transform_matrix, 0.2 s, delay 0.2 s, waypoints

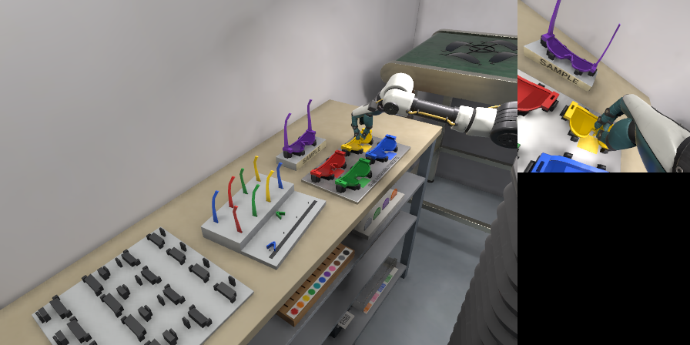R 509 -478 56, 1 -1 -100, 91 -42 2, 0, tips 14 39 124, 25 51 126, 6 54 125, -10 42 58, -21 41 53. Base. Camera 345 667 697, 37 -74 -56, -92 -39 -9
matrix: 0.425 0.905 0.015 0.509 0.905 -0.425 -0.011 -0.478 -0.003 0.018 -1.000 0.056; gripper: 0.000; thumb: 0.014 0.039 0.124; index: 0.025 0.051 0.126; middle: 0.006 0.054 0.125; ring: -0.010 0.042 0.058; little: -0.021 0.041 0.053
base: 0.000 0.000 0.000

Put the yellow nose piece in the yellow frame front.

matrix: 0.425 0.905 0.015 0.509 0.905 -0.425 -0.010 -0.479 -0.003 0.018 -1.000 0.054; thumb: 0.016 0.047 0.122; index: 0.023 0.046 0.124; middle: 0.006 0.050 0.124; little: -0.021 0.041 0.052
base: 0.000 0.000 -0.001
